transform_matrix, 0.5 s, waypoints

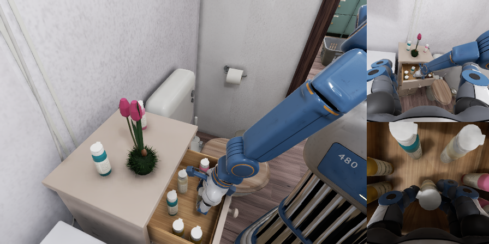R 520 -210 891, 21 -25 -95, -76 -65 1, 24, tips 0 -24 116, 15 23 117, -15 22 118. L 491 79 1297, 22 -95 -21, -87 -29 40, 115, tips 0 72 116, 15 -71 117, -15 -71 117. Camera 751 39 1466, -40 -64 -65, -85 52 1
right matrix: 0.615 -0.761 0.207 0.520 -0.718 -0.649 -0.251 -0.210 0.326 0.005 -0.945 0.891; gripper: 0.024; thumb: 0.000 -0.024 0.116; index: 0.015 0.023 0.117; middle: -0.015 0.022 0.118
left matrix: 0.442 -0.869 0.221 0.491 -0.091 -0.289 -0.953 0.079 0.892 0.401 -0.207 1.297; gripper: 0.115; thumb: 0.000 0.072 0.116; index: 0.015 -0.071 0.117; middle: -0.015 -0.071 0.117

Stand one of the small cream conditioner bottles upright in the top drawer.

right matrix: 0.615 -0.761 0.209 0.520 -0.718 -0.649 -0.251 -0.209 0.327 0.004 -0.945 0.883; gripper: 0.028; thumb: 0.000 -0.027 0.116; index: 0.016 0.026 0.117; middle: -0.016 0.024 0.118
left matrix: 0.442 -0.870 0.221 0.491 -0.091 -0.288 -0.953 0.079 0.893 0.401 -0.206 1.297
